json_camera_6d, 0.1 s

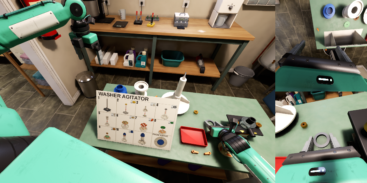R 467 202 746, 4 -22 97, 100 5 -3, 57. L -228 -156 569, -1 69 72, 92 29 -27, 110. Base. Camera 700, 0 -68 -73
{"right": {"position": [0.467, 0.202, 0.746], "rotation": [0.041, -0.973, -0.226, 0.999, 0.048, -0.026], "gripper": 0.057}, "left": {"position": [-0.228, -0.156, 0.569], "rotation": [0.399, -0.663, 0.634, 0.917, 0.292, -0.271], "gripper": 0.110}, "base": [0.000, 0.000, 0.000]}

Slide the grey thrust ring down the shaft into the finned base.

{"right": {"position": [0.464, 0.181, 0.728], "rotation": [0.033, -0.974, -0.225, 0.999, 0.038, -0.017], "gripper": 0.053}, "left": {"position": [-0.228, -0.156, 0.569], "rotation": [0.399, -0.664, 0.633, 0.917, 0.292, -0.271], "gripper": 0.110}, "base": [0.000, 0.000, 0.000]}
